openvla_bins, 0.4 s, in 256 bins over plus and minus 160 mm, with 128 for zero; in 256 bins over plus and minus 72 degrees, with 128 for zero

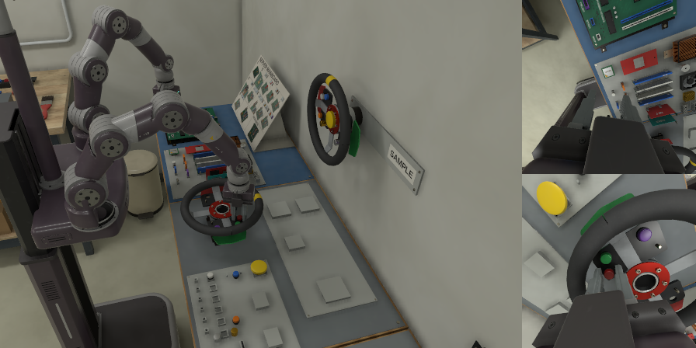R -71 137 1436, -2 78 62, -99 -9 8, 24. L -367 -239 1753, -1 79 61, 97 16 -18, 46. Base. Camera 1951, 2 -79 -61

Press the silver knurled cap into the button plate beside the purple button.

128 115 116 128 128 128 64 128 128 128 128 128 128 125 128 128 128
